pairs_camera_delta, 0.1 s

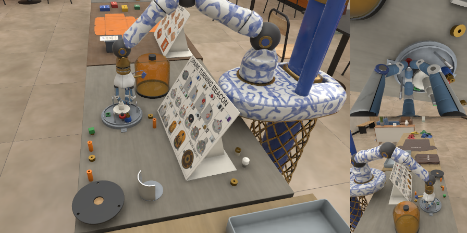R -221 -68 1208, -3 81 59, -3 59 -81, 4, tips 0 -10 145, 10 5 146, -8 5 145. Base. Camera 722, 4 -80 -60

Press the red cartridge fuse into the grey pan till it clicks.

position x=+0 y=+5 z=+4 grip=+26 thumb thumb_x=+0 thumb_y=+25 thumb_z=-16 index index_x=-33 index_y=-19 index_z=-29 middle middle_x=+32 middle_y=-18 middle_z=-29 | base forward=+0 left=+0 turn_left=+0.0
